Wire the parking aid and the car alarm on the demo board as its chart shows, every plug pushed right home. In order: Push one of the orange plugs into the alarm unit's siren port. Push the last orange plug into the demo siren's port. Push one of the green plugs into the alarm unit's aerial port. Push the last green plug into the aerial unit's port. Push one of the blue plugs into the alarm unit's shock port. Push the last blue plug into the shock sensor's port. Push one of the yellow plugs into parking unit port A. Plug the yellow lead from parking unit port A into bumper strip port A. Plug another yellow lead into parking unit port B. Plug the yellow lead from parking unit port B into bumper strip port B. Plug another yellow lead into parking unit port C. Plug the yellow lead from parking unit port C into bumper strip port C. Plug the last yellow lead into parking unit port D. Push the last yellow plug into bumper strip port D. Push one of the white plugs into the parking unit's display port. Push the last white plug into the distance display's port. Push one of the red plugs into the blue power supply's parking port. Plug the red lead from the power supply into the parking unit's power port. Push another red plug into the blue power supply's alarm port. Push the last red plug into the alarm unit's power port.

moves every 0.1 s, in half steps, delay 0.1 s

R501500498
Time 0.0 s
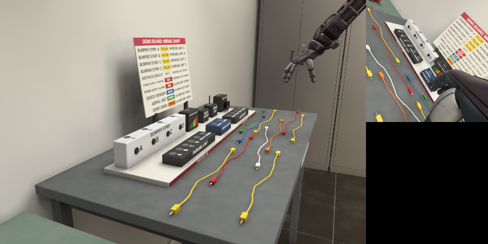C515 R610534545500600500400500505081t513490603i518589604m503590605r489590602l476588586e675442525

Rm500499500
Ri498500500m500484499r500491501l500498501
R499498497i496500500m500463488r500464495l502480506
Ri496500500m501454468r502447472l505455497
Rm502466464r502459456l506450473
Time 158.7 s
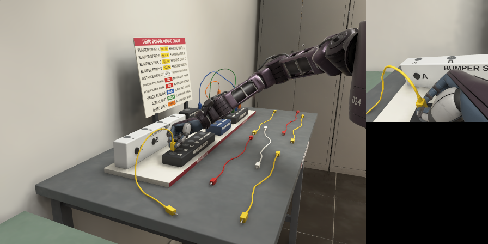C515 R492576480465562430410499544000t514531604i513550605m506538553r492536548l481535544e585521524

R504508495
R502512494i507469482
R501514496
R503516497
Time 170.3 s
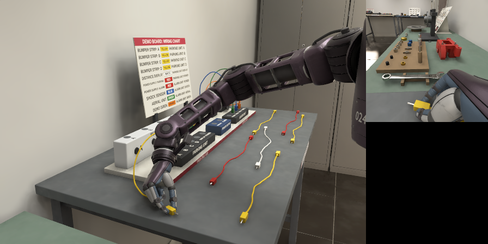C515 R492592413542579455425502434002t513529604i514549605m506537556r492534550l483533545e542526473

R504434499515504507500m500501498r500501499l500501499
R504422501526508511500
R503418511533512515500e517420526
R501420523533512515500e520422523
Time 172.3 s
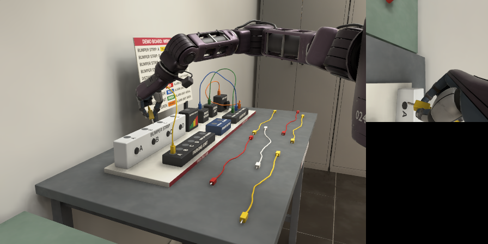C515 R477546461500589545404512476002t513529604i514549605m506538553r492535547l482535542e554496484

R440508548535510516500
R443514547535510516500
R448528542535510516500
R457542534534510513500t502511496r500501500
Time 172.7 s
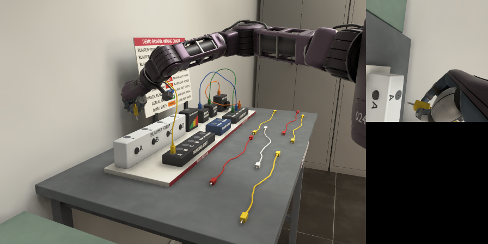C515 R463546474496573568401505488002t513529604i514549605m506538553r492535547l482535542e545496479

R472550520522506509500
R487546508511502506500
R497530501
hold
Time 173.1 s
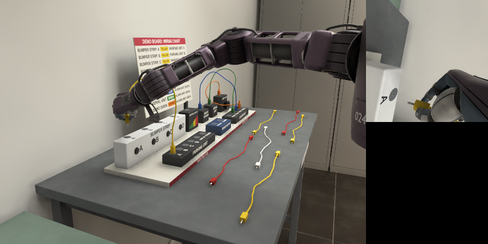C515 R456555480495561579400500493002t514529604i514549605m506538553r492536547l482535542e538501474

hold
hold
hold
hold
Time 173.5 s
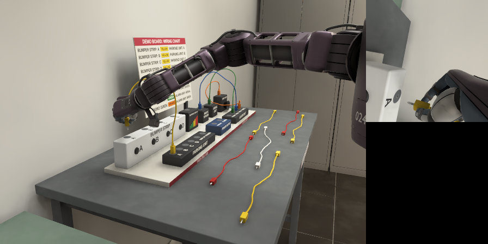C515 R456556480494561579400500493002t514529604i514549605m506538553r492536547l482535542e538502473

hold
hold
hold
R501500498
R501504498501500503500
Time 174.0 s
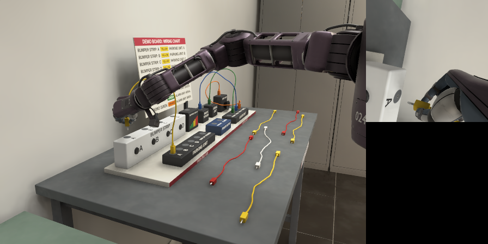C515 R456556480494561579400500493002t514529604i514549605m506538553r492536547l482535542e538502474

R501506496501500504500
R502506494501500504500
R502504494501500504500
R502504494501500504500
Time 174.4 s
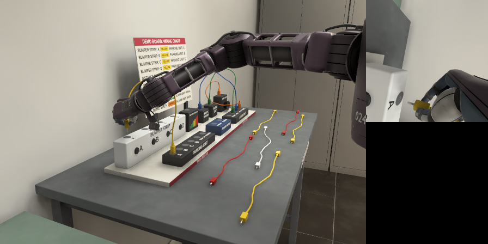C515 R456558479493560579400497493002t514529604i514549605m506538553r492536547l482535542e538503473

R501506496501500503500
R501510498
R501510498
R503510499
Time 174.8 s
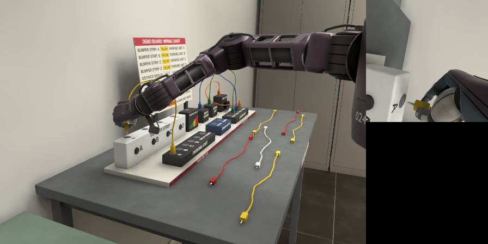C515 R456560479492560580400496493002t514529604i514549605m506538553r492536547l482535542e538504473

R503510499
R503508499
R501506496
R501506496
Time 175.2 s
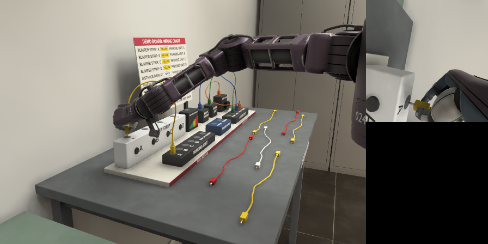C515 R456562479492560580400496493002t514529604i514549605m506538553r492536547l482535542e537505473

R503504499
R503502499
Re500494500
hold
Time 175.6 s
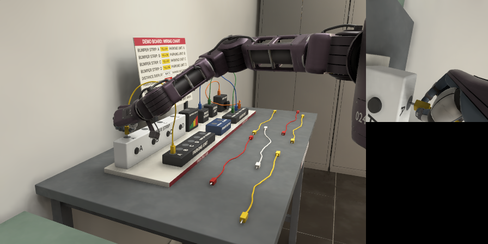C515 R456563479492560580400496493002t514529604i514550605m506538553r492536547l482535542e537505472

hold
hold
hold
hold
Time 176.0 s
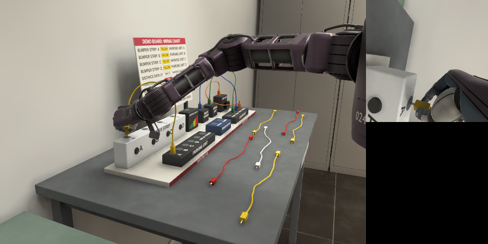C515 R456563479492560580400496493002t514529604i514550605m506538553r492536547l482535542e537505472

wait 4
R501502498
hold
R503504499
hold
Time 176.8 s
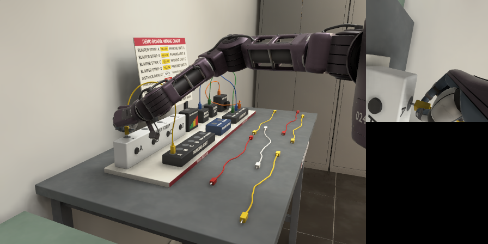C515 R456563479492560580400496493002t513529604i514550605m506538553r492536547l482535542e536505472

hold
hold
hold
Rt503518493i503480491l500500501
Rt504528487i506471484
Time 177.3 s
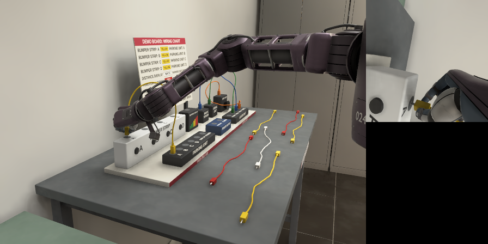C515 R456563479492560580400496493002t513529604i514550605m506538553r492536547l482535542e536505472

R504502499t504530485i505469482
R506506500i505469482
R508506502
R508508502
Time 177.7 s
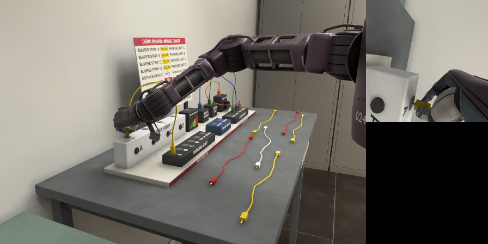C515 R456564479492560580400496493001t514530604i513549605m506538553r492536547l482535543e537505472

R506512502i507469482
R506516502
R506518502
R506522502
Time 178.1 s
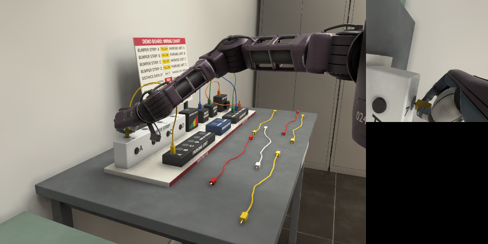C515 R457564479491560580400495493000t512531603i513550605m506538553r492536547l482535543e537506472

R506524502
R506522502
hold
Rt506528485
